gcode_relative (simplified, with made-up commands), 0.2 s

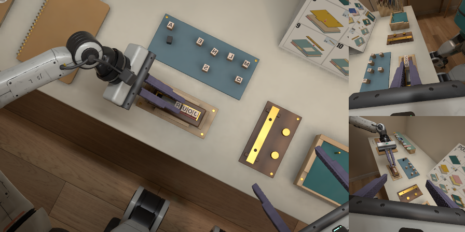R 391 -78 252, 42 69 -59, 85 -53 -1, 128. L 424 181 73, 2 -77 -64, -100 -2 0, 14. Base. Camera 306 126 1303, 8 4 -100, 46 -89 0

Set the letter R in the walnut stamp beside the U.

T2 G91 G1 X-0.2 Y-2.4 Z-5.1 A0.0 B0.0 C0.0 S11.4
